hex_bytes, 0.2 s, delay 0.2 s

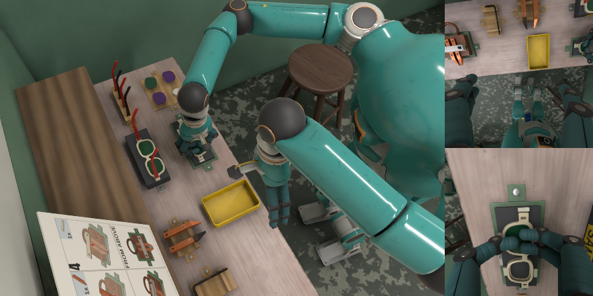R -65 922 555, 0 100 2, -89 1 -46, 1, tips 0 -9 127, 12 9 127, -12 9 128. L 91 692 322, 0 100 0, -31 0 95, 126, tips 0 75 145, 12 -74 147, -12 -74 147. Base. Camera 934, 0 86 52, 100 0 0

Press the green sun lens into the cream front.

76B81C7097FC80381AC9B8007288218008C68188008CD813800800800800800800000800800800800800800800800800800800800
